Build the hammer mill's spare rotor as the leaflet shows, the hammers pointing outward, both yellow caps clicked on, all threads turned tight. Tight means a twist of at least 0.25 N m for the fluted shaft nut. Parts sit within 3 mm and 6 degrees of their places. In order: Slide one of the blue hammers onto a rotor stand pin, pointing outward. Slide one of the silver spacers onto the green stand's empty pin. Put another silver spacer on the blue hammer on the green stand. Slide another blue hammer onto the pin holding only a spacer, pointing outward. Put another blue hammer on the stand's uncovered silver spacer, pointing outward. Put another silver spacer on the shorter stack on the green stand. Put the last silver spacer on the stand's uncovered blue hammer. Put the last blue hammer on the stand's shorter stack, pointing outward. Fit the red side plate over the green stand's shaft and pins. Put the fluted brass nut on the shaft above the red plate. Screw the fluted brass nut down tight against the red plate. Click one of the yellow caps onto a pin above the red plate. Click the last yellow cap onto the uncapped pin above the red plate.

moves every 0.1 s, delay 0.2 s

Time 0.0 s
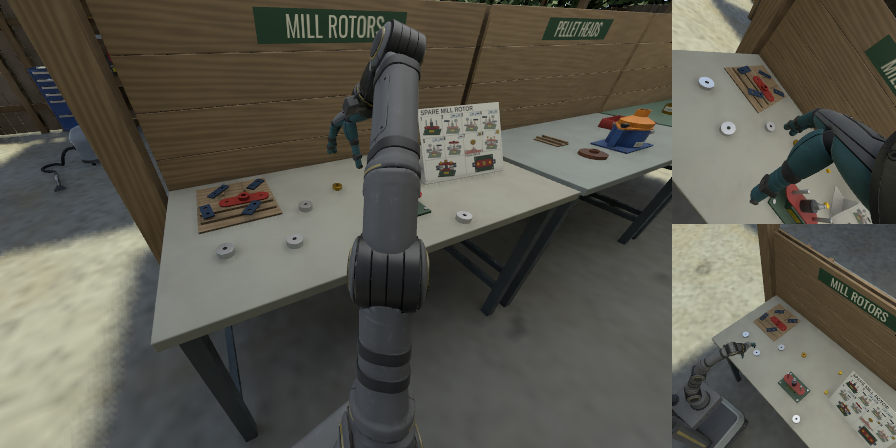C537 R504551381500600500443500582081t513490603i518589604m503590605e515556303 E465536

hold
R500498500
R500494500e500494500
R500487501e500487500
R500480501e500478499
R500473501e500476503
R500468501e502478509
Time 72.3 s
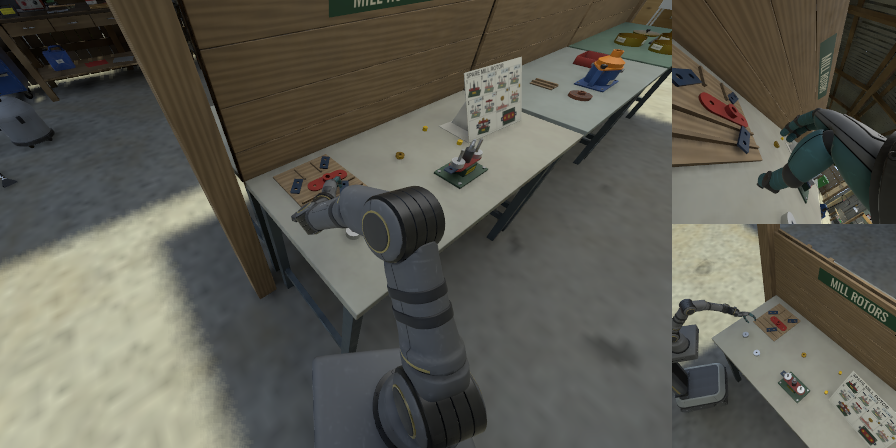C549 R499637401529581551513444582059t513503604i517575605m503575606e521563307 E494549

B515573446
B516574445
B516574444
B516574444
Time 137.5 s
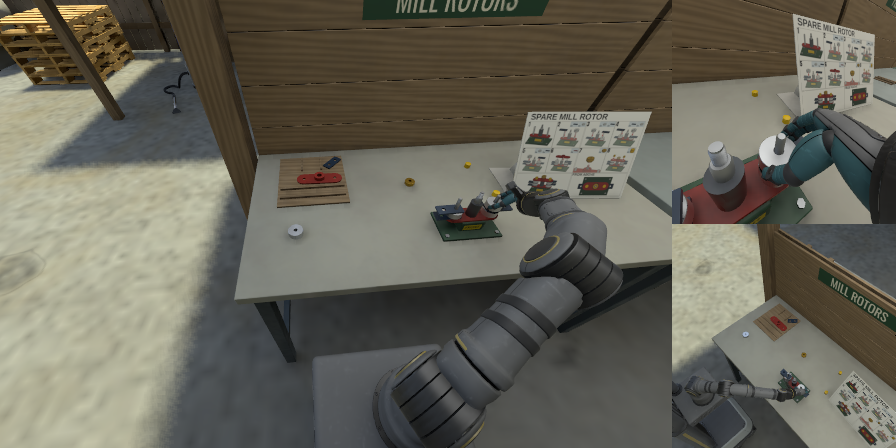C549 R626641398461581543574500567043t512512604i518567605m504567606e582579299 E494549

Rt505536489m500486496
hold
hold
Rt501519496i500488498m500493498
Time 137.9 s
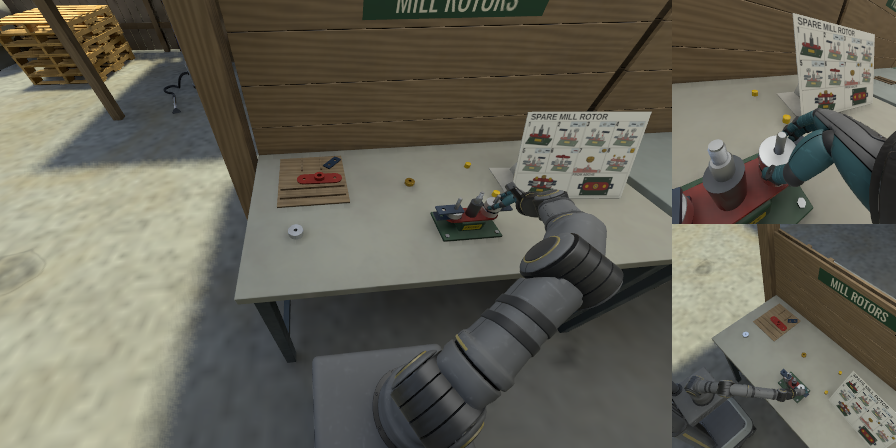C549 R626641398461581543574500567043t512512604i518567605m504567606e582579299 E494549

Rt499500500i501500500m501500500
Rt499499500i500501500m500501500
Rt500499500i500501500m500502500
Rt500499500i499502500m500502500
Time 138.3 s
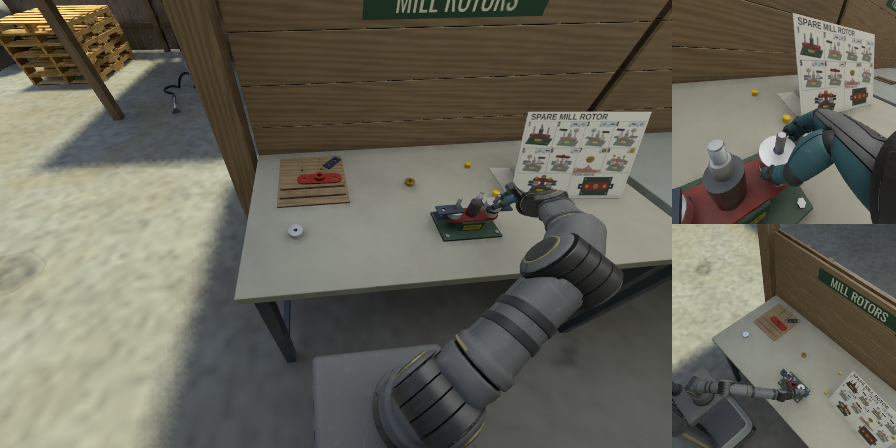C549 R626641398461581543574500567044t513511604i518567605m504568605e582579299 E494549

Rt500498500i500502500m500502500
Rt500491499i500508500m500508500
Rt500493500i500508500
Rt501496500i500504500m500504500
Ri500499500
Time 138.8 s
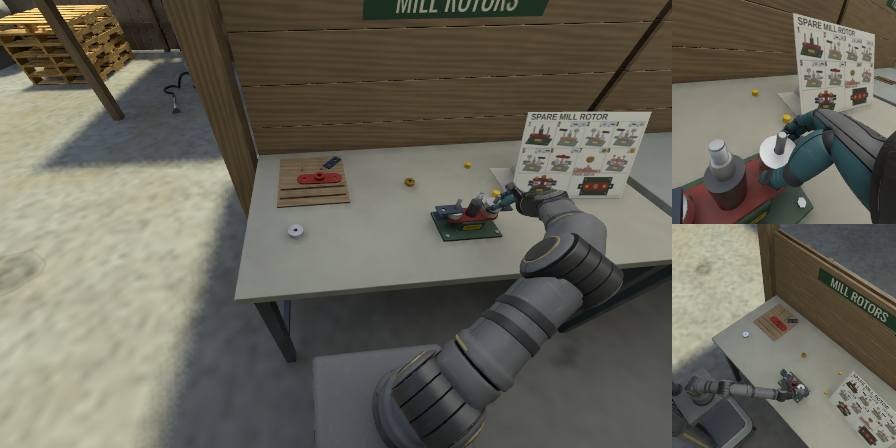C549 R626641398461581543574500567056t512505604i518574606m504574606e582579299 E494549

Rt500501500m500498500
Rt500501500
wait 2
R502497499t500499500i500501500m500501500
R503492497
R506484493
R505477490
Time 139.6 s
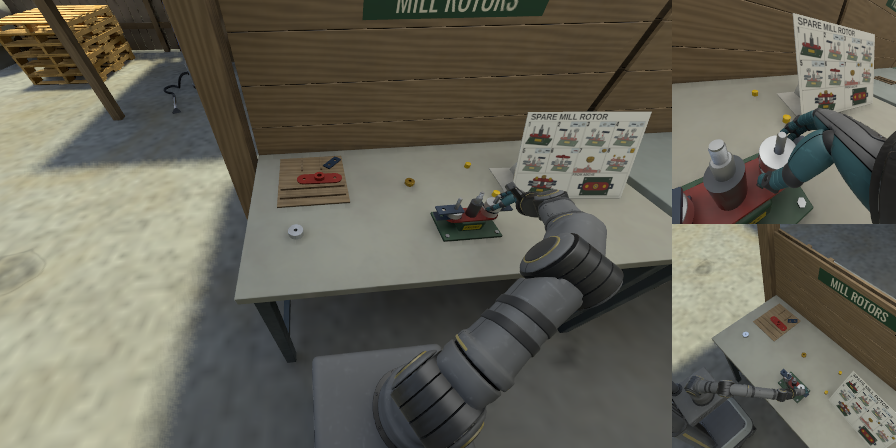C549 R626641398461581543574500567059t513503604i518575606m504575606e582579299 E494549

R497470490498498498500
R484466494496495496500
R463466500494492494500
R445469504492489491500
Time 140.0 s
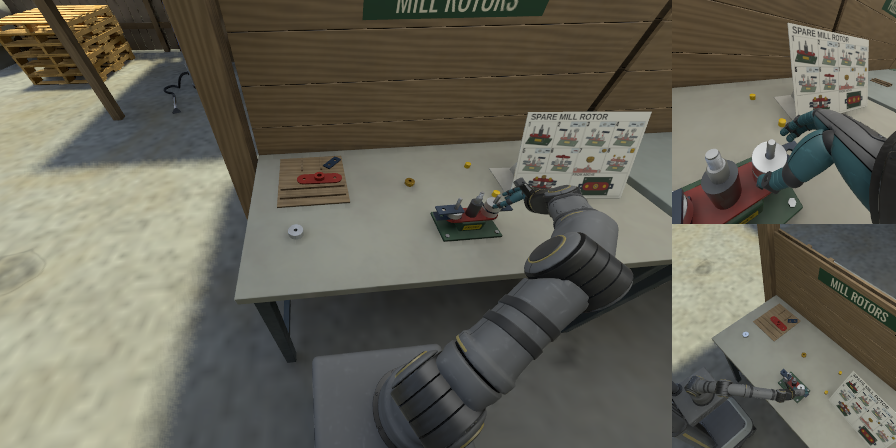C549 R628634395461582543574500568061t513503604i518576606m504576606e581575297 E494549

R430475507491487489500
R423480508490486488500
R420485508490486487500
R420489507490486487500
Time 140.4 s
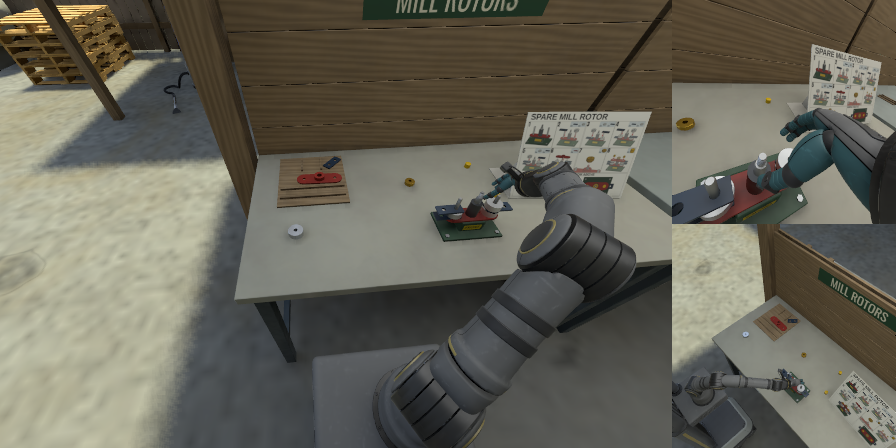C549 R612624395465588532566499575061t513502604i518576606m504576606e571564296 E494549

R419493505490486486500
R419495504491486486500
R419498502492486486500
R419499501493485485500
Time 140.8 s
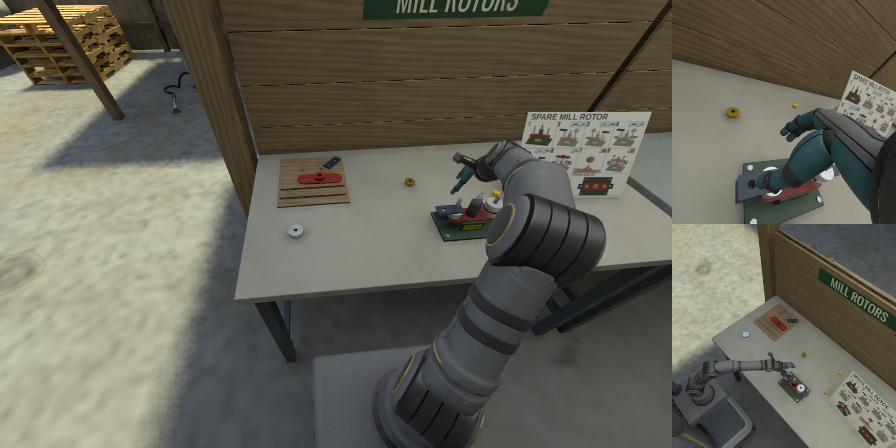C549 R585620397475596516552499585061t513502604i518576606m504576606e556556296 E494549

R419502500493485485500
R418504499494485485500
R418506498495486485500
R418507496496486484500
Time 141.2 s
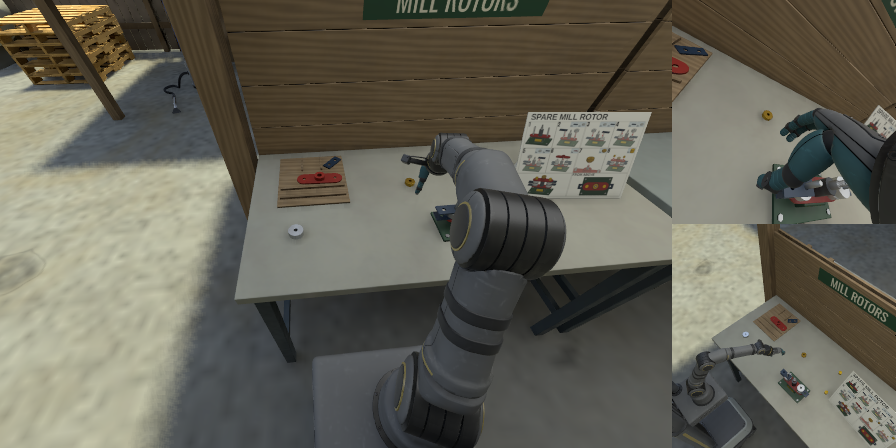C549 R558620397491600505537499593061t513502604i518576606m504576606e543552295 E494549

R419509495496486484500
R419511494497486484500
R419514492497485484500
R420516490498485484500
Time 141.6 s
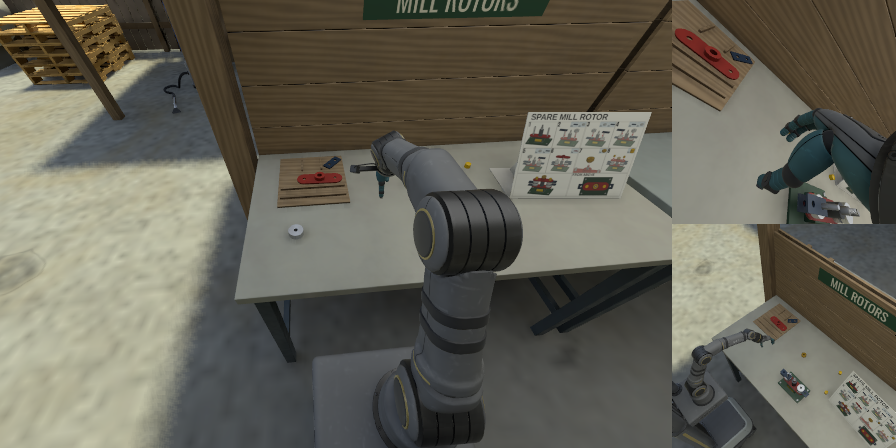C549 R531622395510600499521499598061t513502604i518576606m504576606e533552295 E494549

R421518489499485484500
R422520489500486484500e466518513
R423522488500486484500
R424525487501486484500
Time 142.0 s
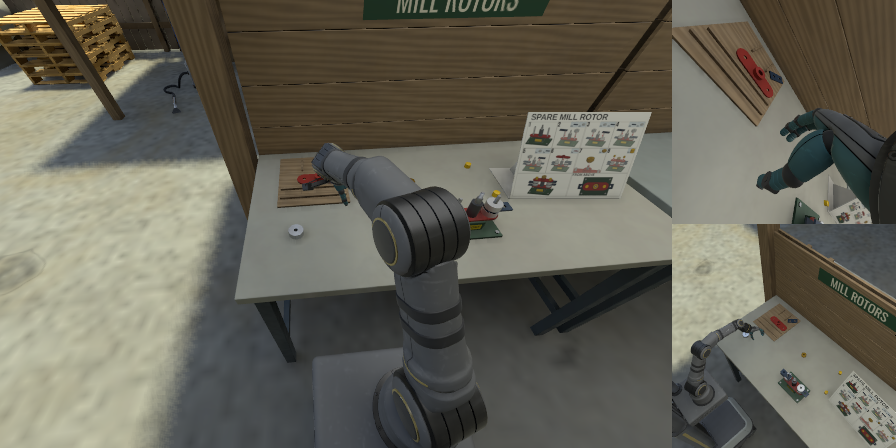C549 R504627392529596500503499600061t513502604i518576606m504576606e522556298 E494549

R426529486502486485500
R430533485502487485500
R439536486502488487500
R449537488502490489500
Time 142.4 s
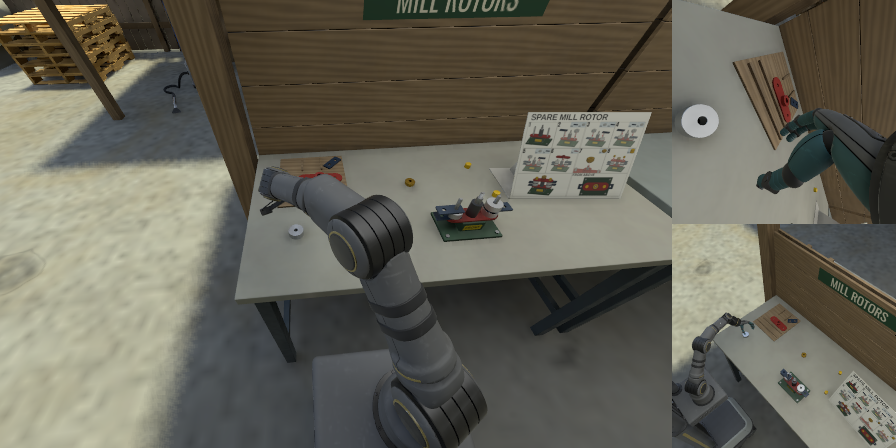C549 R478635388546589507486499599061t513502604i518576606m504576606e509564302 E494549

R466532492502492492500
R481526496
R494516499501497498500
R500509500
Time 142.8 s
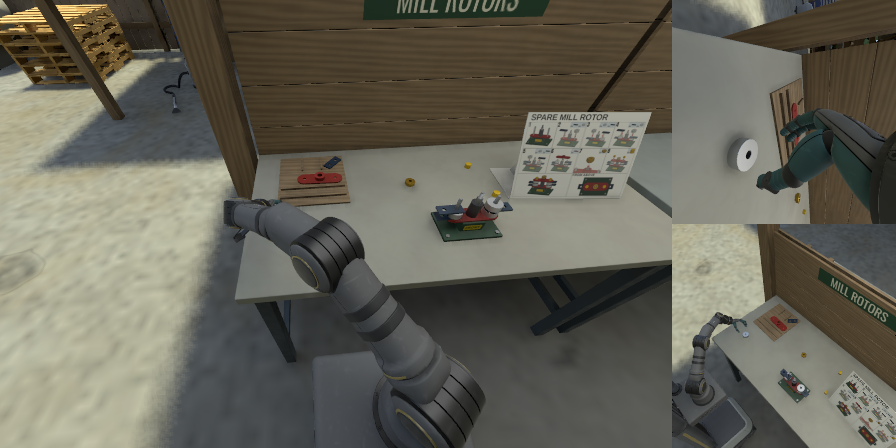C549 R460647384557581515474500597061t513502604i518576606m504576606e496577304 E494549

R502504500
hold
hold
hold
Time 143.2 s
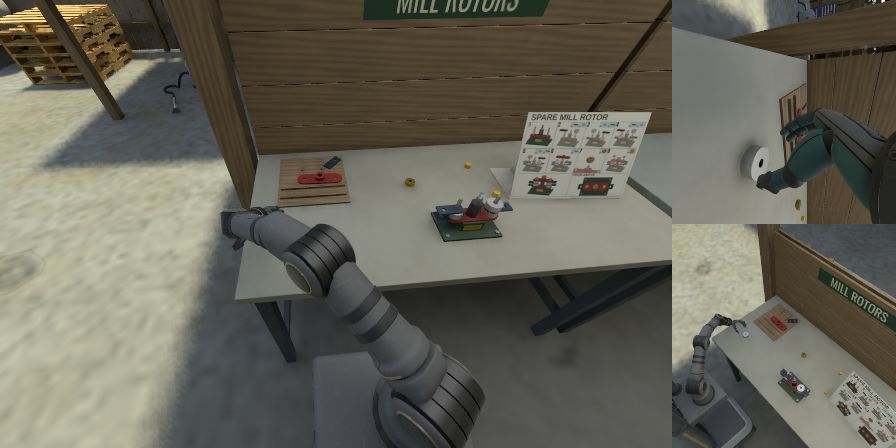C549 R458652384558580517472500596061t513502604i518576606m504576606e494580304 E494549

hold
hold
R502499500
hold
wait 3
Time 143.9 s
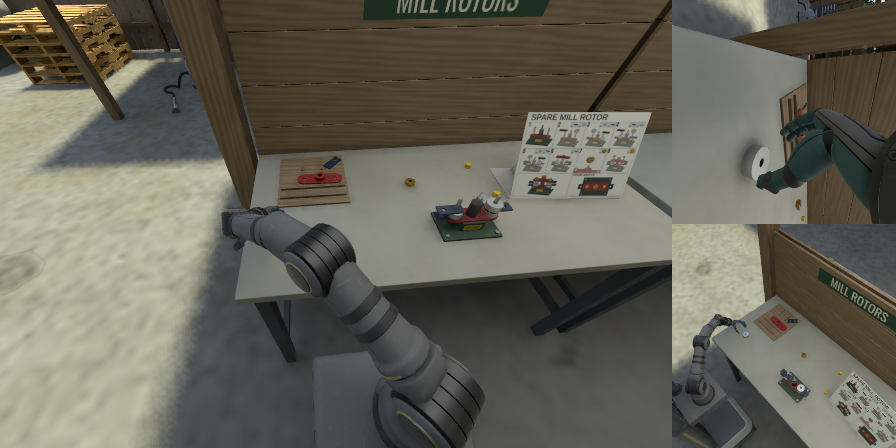C549 R458652384558580517472500596061t513502604i518576606m504576606e494580304 E494549

R503502501
R506505502
R510511504
R513515505
R514517505
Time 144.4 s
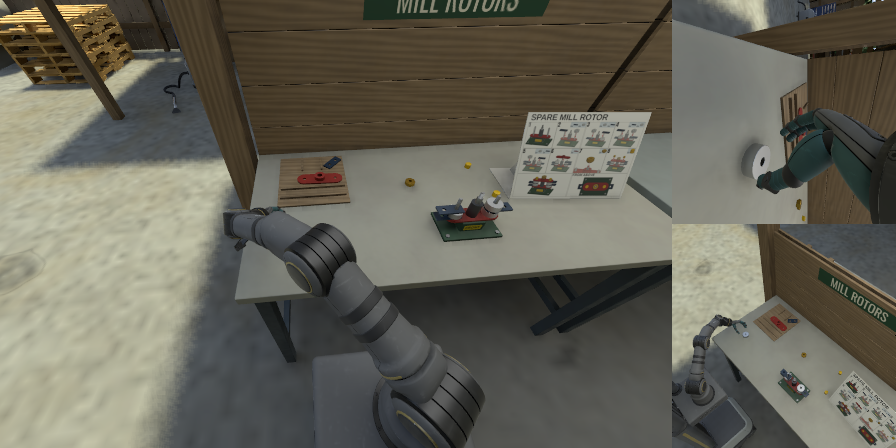C549 R459653384558580517472500596061t513502604i518576606m504576606e494580304 E494549

R514517504
R513515503
R511513503
R509509503
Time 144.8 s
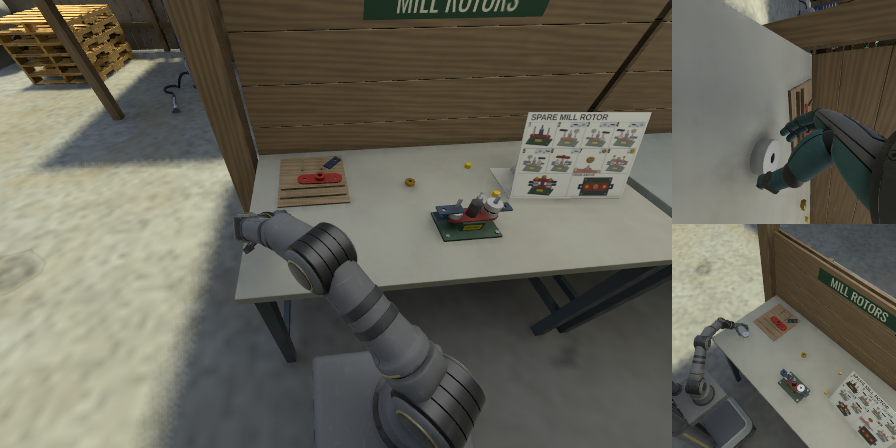C549 R463659386558580517472500596061t513502604i518576606m504576606e495581305 E494549

R506506502
hold
R502501500
hold
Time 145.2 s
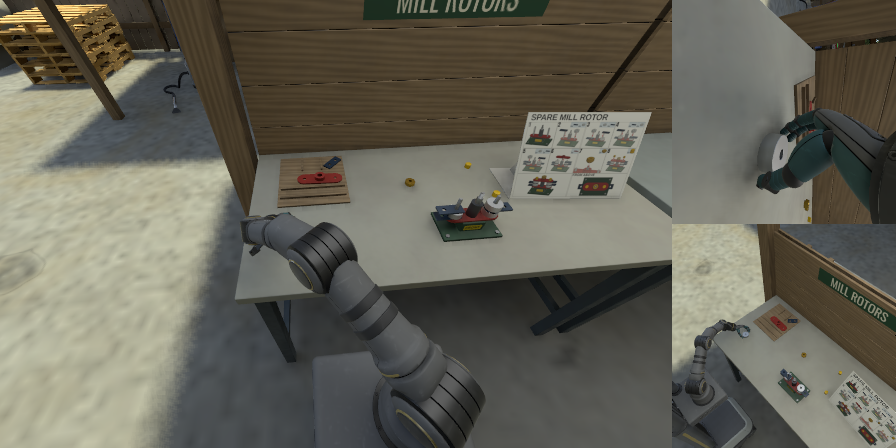C549 R466662386558580517472500596061t513502604i518576606m504576606e495581306 E494549

hold
Rt500506500i500496500m500495500
hold
Rm500495500
Rt500505500i500496500m500495500
Rt500505500i500496500m500495500
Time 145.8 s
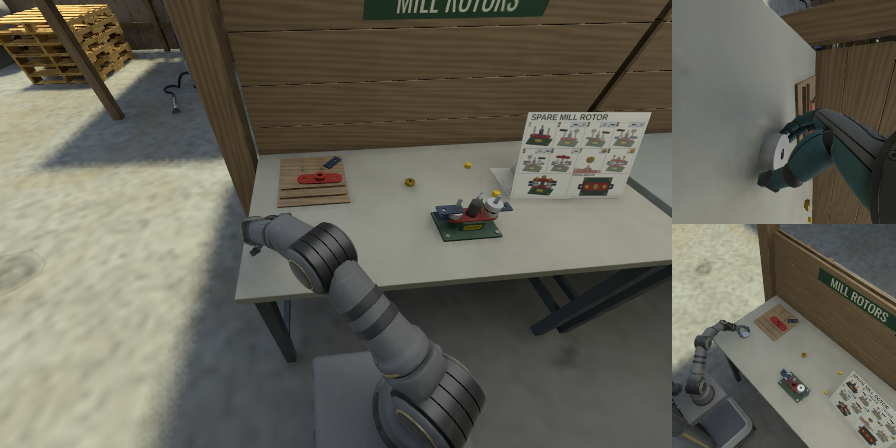C549 R466662386558580517472500596054t513506604i518573606m504573606e495581306 E494549

Ri500496500m500495500
Rt500500501i500501500m500499500
Rt501513499i500493499m500496499
Rt502527495i499484498m500492498
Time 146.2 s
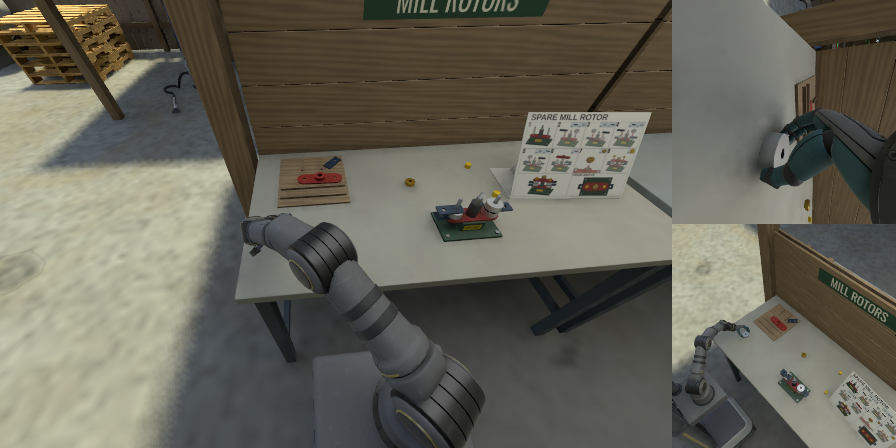C549 R466662386558580517472500596047t513510604i518570606m504568606e495581306 E494549

Rt503536489i499477495m500488496
hold
Rt503535488i499476494m500485496
hold
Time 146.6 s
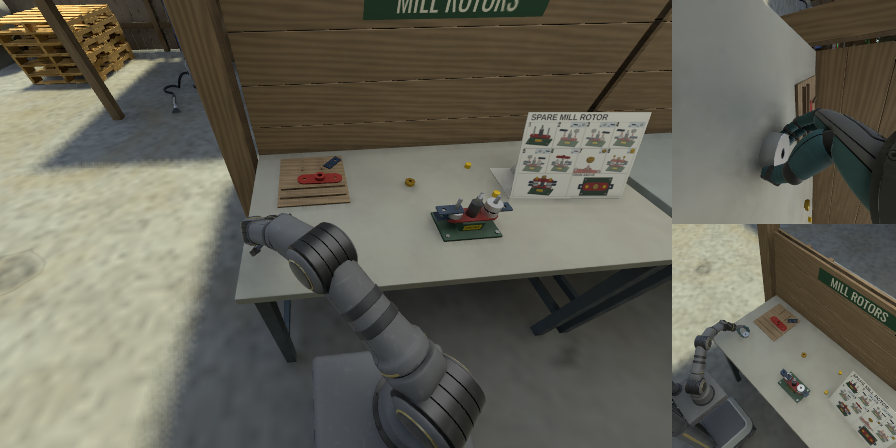C549 R466662386558580517472500596043t513512605i518568605m503568605e495581306 E494549

hold
hold
hold
R501496500
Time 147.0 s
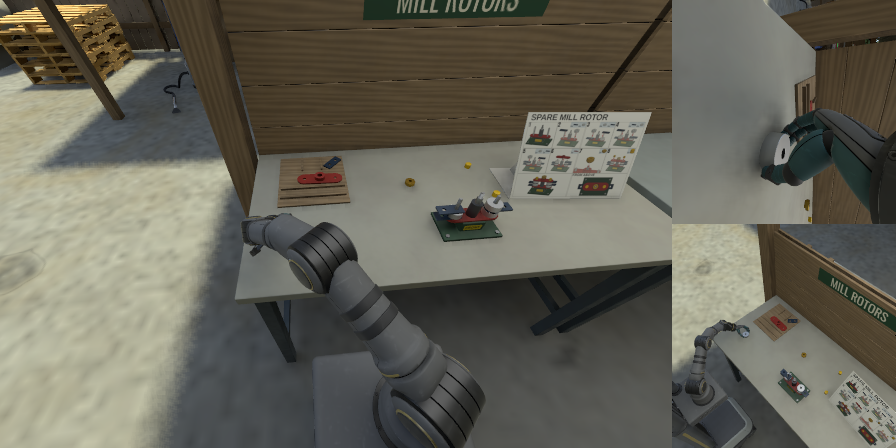C549 R466662386558580517472500596043t513512604i517568605m502567605e495581306 E494549

R501493500
R504486501
R509480502
R522476504500501500500
R536475507500502500500t501535489
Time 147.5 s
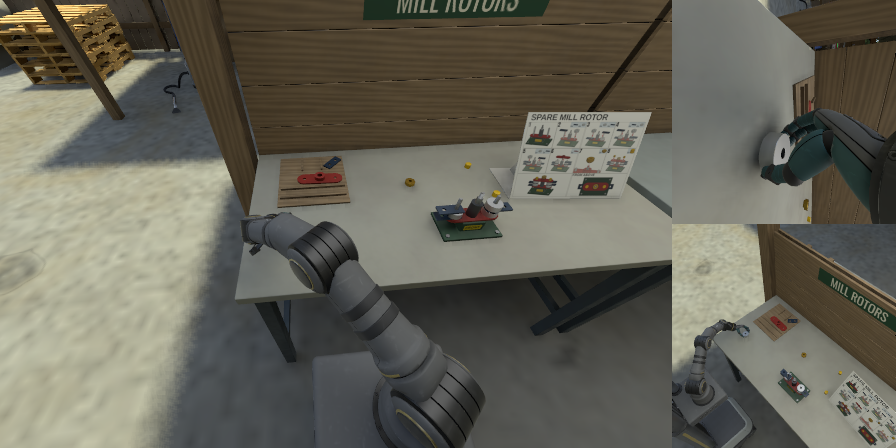C549 R466660386558580517472500596042t513512604i517568605m502567605e495580305 E494549

R553477510499503500500
R565479512499503501500
R573481511499503501500
R576481511500503501500
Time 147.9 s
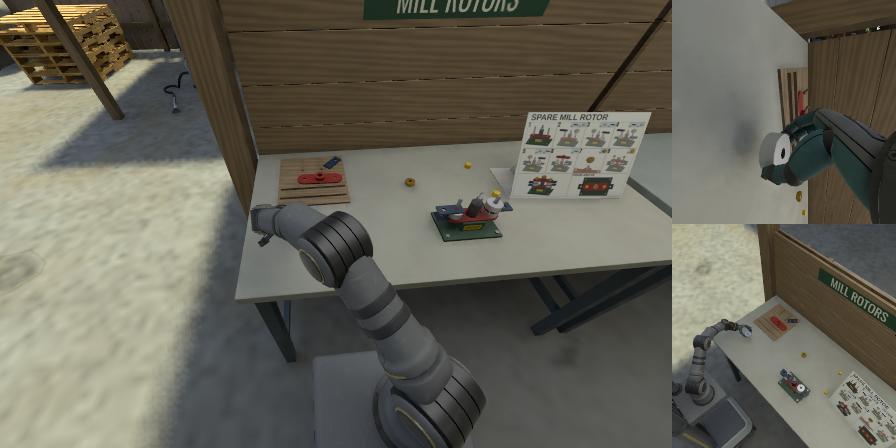C549 R476652388558580516473500596042t512512604i517568605m502567605e501572304 E494549

R577481510500503500500
R578481509500504500500
R578481508499504500500
R579481507499504501500
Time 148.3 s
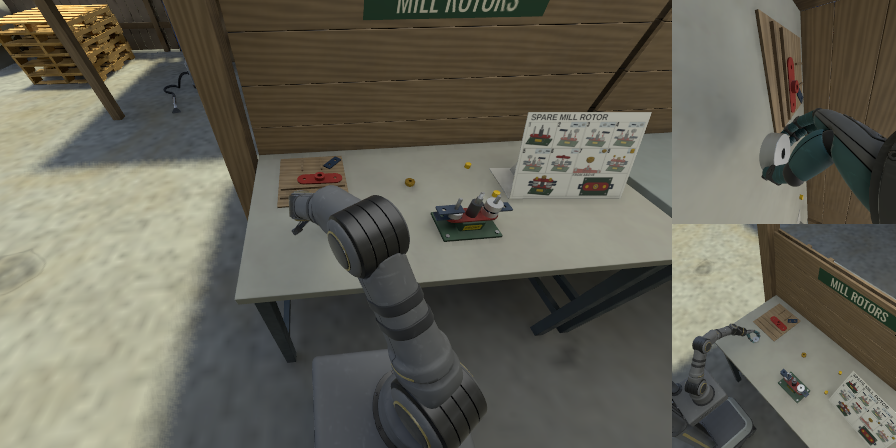C549 R501646392558580514477500597042t512512604i517568605m502567605e512563302 E494549

R579481506
R579482505500503501500
R579482503500503500500
R578481502500504500500
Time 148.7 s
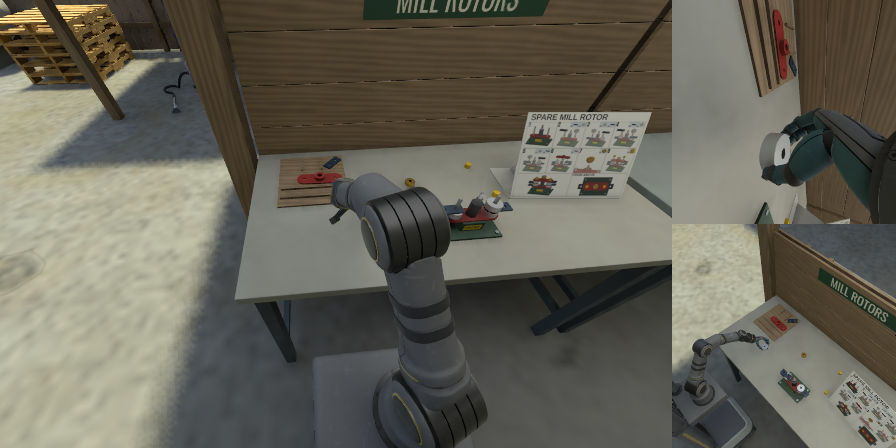C549 R528640395558581511481501598042t512512604i517568605m502567605e522557300 E494549

R578481501
R578481501500503501500
R578481500500503501500
R577482499500504501500
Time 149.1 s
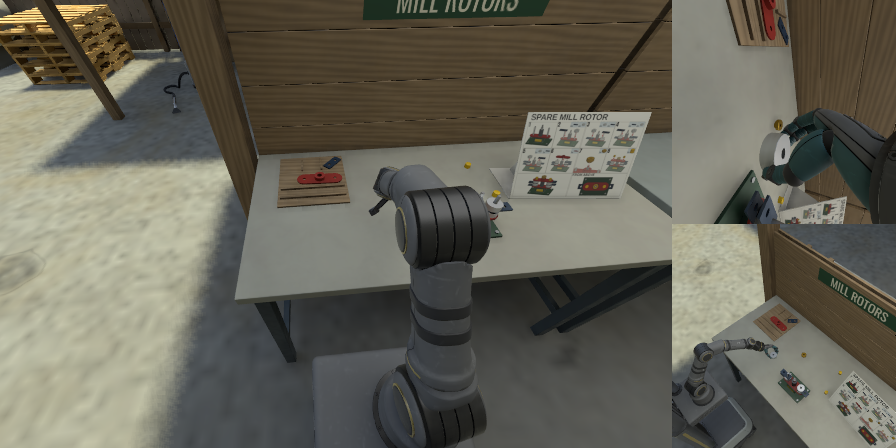C549 R554634396558581509484501599042t512512604i517568605m502567605e531555298 E494549

R572484497
R565487497500502500500
R550493497500502500500
R535498498
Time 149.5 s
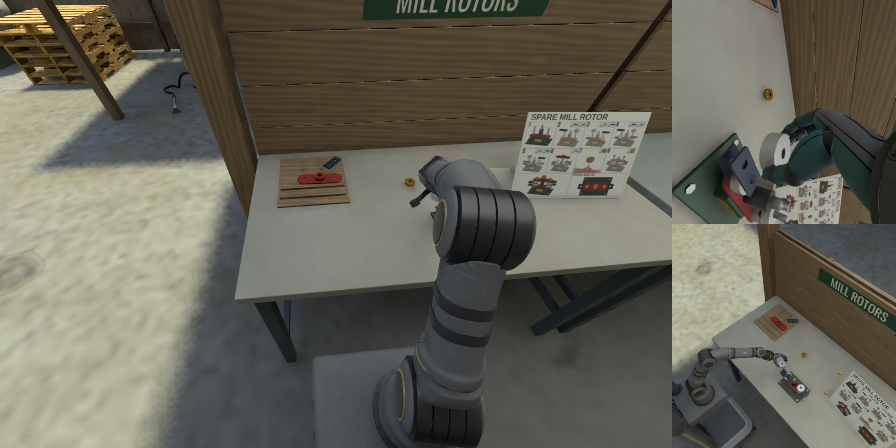C549 R580628396557582506488501599042t512512604i517568605m502567605e542554298 E494549

R518502499
R508503500
hold
hold
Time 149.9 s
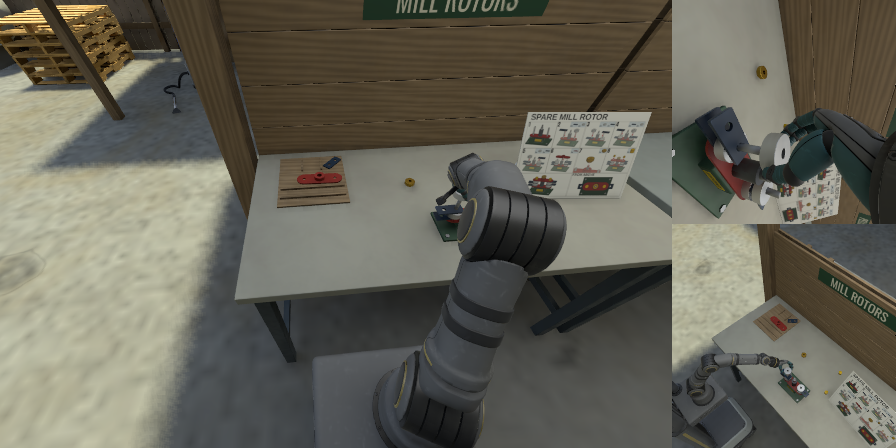C549 R594627395557582505490501599042t512512604i517568605m502567605e549556298 E494549

R500500500
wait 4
R499500500
hold
hold
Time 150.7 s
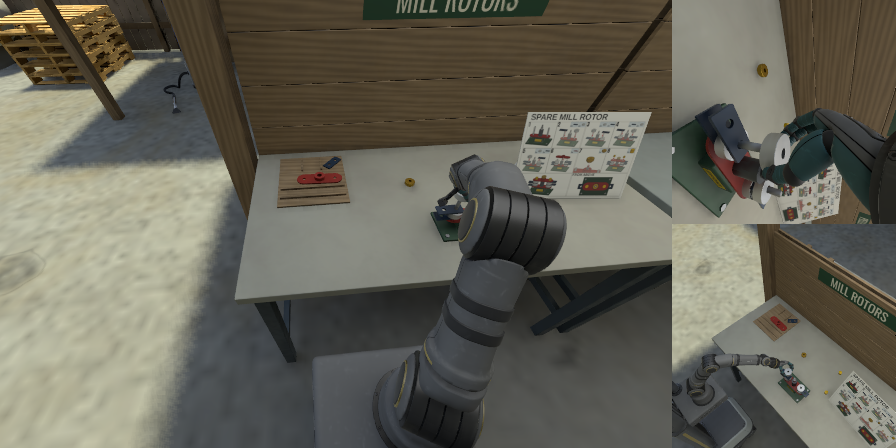C549 R595627395557582505490501599042t512512604i517568605m502567605e549556299 E494549

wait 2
R499500500499500501500
R499502500499500502500
R499504500
R499505500
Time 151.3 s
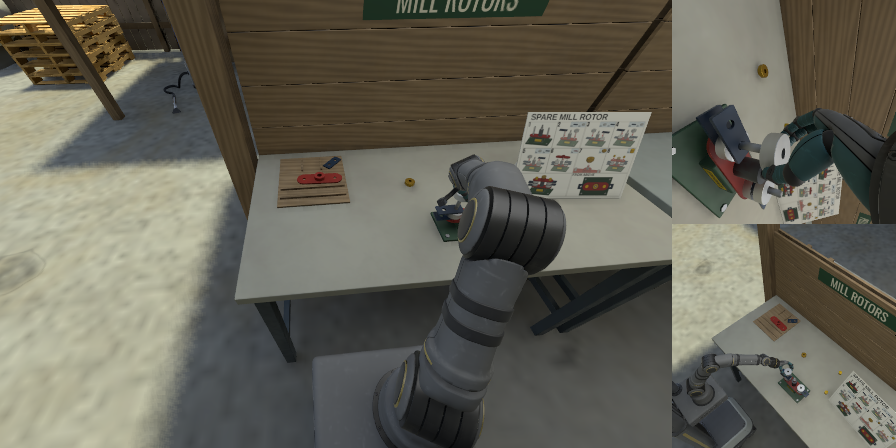C549 R595628395557582505490501599042t512512604i517568605m502567605e549556299 E494549

R500505500
R500506500
R500506500
R500506500
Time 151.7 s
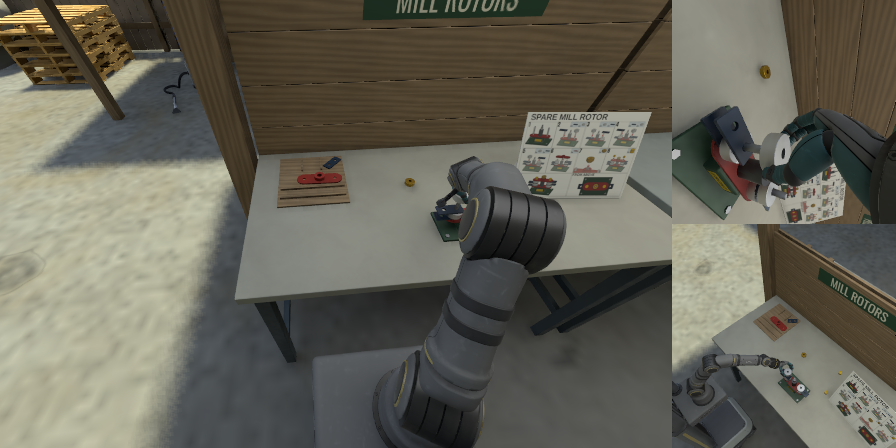C549 R594629395556583504490502599042t512512604i517568605m502567605e550556299 E494549

R500506500
R500505500
hold
hold
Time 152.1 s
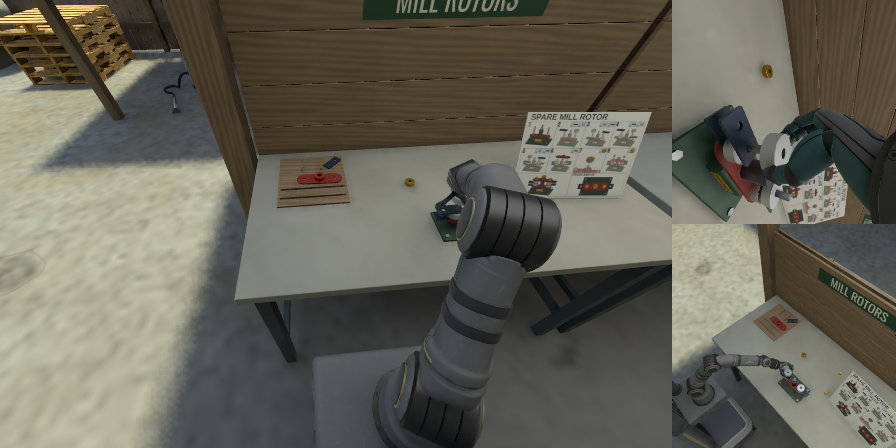C549 R594631395556583505490501599042t511512604i517568605m502567605e550557300 E494549

hold
R500503500500500501500
R500507500
R500513500
R500518500500500501500
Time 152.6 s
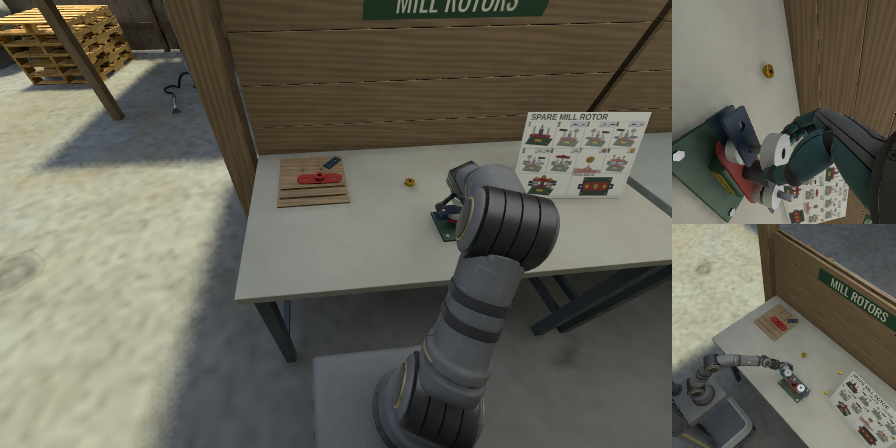C549 R594633395555583504490501599042t511512604i517568605m502567605e550557300 E494549

R500518500
R499516500
R500509500
R499505500
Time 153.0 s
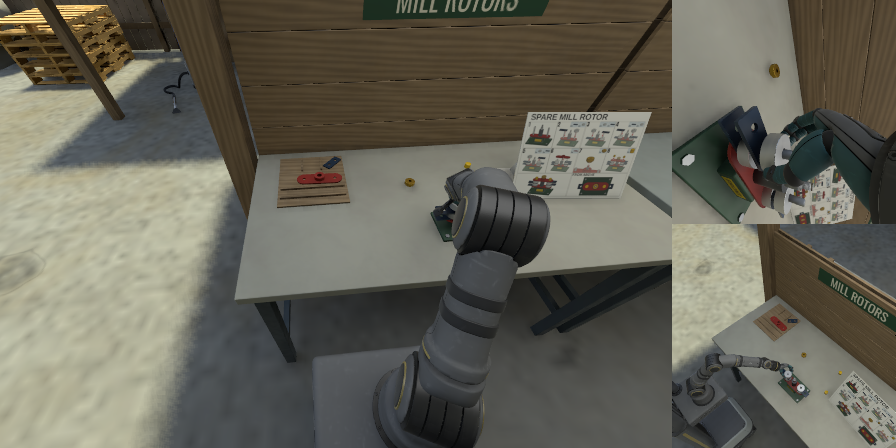C549 R594638395554584504490501599042t511512604i517568605m502567605e550559303 E494549

hold
hold
hold
Rt502519497i500488499m501493499
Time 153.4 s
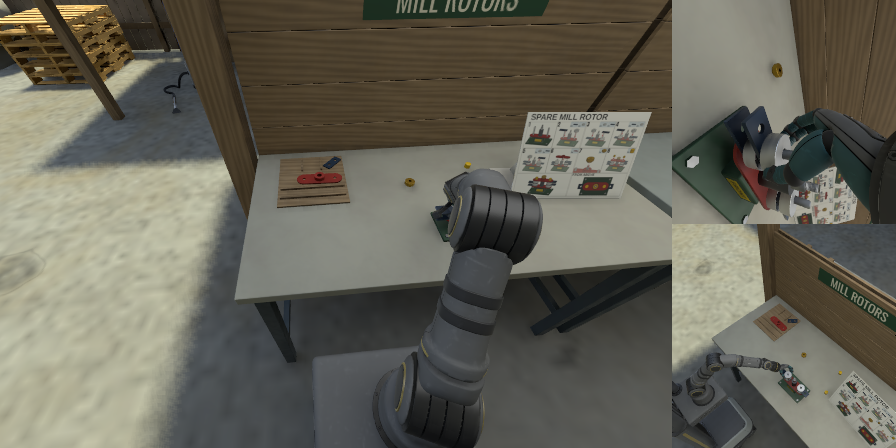C549 R594640395554584505490501599043t511512604i517568605m502567605e549559304 E494549

Rt501500500i500499500m500499500
Rt500499500i500501500m500501500
Rt500499500i500502500m500501500
Rt500499500i500502500m500502500
Rt500498500i500502500m500503500
Rt501491499i500508500m501509499
Rt501493500i500507500m501508500
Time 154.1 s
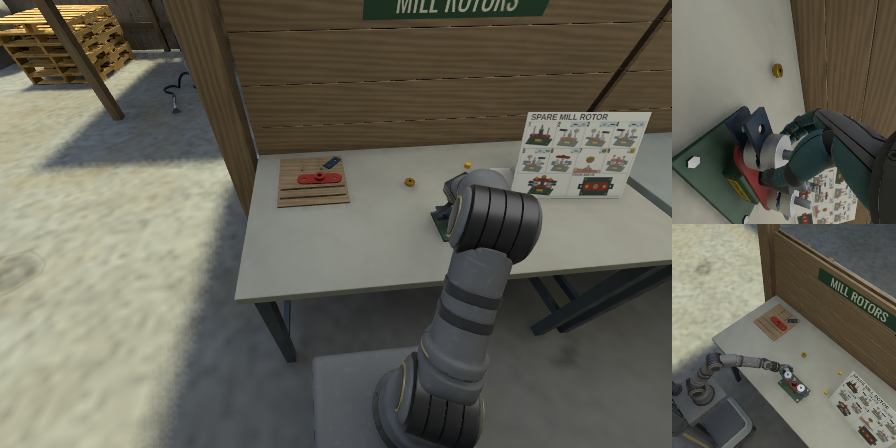C549 R594640395554584504490501599048t511509604i517570605m502570606e549559304 E494549

Rt502496500i500504500m501504500
Ri500499500m501499500
Rt501501500
hold
Rt500501500
hold
